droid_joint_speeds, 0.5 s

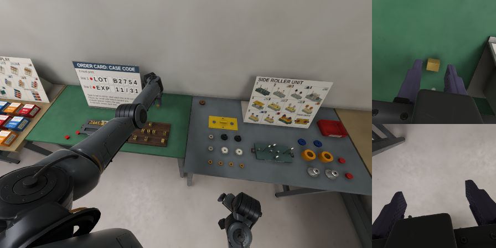R joints -1 10 -36 114 24 -109 13, 350 -100 922, 0 0 -100, 0 -100 0, 94. L joints 53 25 29 22 38 -75 140, 544 621 911, 0 0 -100, -56 83 0, 37. Torso joints 547. Base. Head 42 59. Camera 211 46 1665, 39 35 -85, 67 -74 0

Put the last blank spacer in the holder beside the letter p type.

[0.00, 0.00, 0.00, 0.00, 0.00, 0.00, 0.00, 0.00, 0.03, 0.03, 0.02, -0.13, -0.13, 0.09, 0.13, 0.61, 0.000, 0.000, 0.000, 0.000, 0.00, 0.00]
